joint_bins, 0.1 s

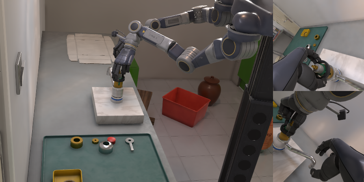R joints 69 74 -103 95 92 -23 -22, 548 -210 208, 27 21 -94, 74 58 34, 46, tips 15 16 124, 24 77 126, 6 78 126, -10 40 67, -22 40 59. L joints -53 60 32 44 -65 -104 95, 533 -39 181, -1 0 -100, -32 -95 0, 49, tips 15 -16 124, 24 -80 125, 6 -79 125, -10 -43 56, -22 -42 51. Torso joints 694. Base. Camera 375 1434 884, 4 -89 -46, -99 -11 11

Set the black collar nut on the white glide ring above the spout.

128 128 128 128 128 128 128 122 128 128 128 128 128 128 128 128 128 128 128 128 128 128 128 128 127 128 127 128 129 129 91 128 128 128 128 128 128 128 128 128 128 128 128 128 128 128 128 128 128 128
